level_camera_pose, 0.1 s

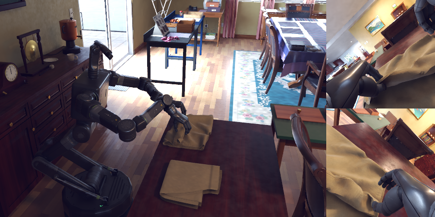R 115 941 1625, 0 100 0, 98 0 -21, 46, tips 15 16 124, 21 77 125, 4 77 125, -13 78 122, -28 80 109. L 134 961 1852, 46 88 -10, -86 47 19, 0, tips 16 -39 125, 21 -53 126, 9 -52 127, -13 -47 122, -27 -49 110. Base. Camera 1026, 0 44 90, 100 0 0
R529735656500600500598500479046t500500500i500500500m500500500r500500500l500500500 L534740713546588490414547519000t500500500i500500500m500500500r500500500l500500500 B500500500

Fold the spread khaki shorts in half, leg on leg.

R529736660496600501598504479045t500501500l500499501 Lt503463480i499520491m497513493
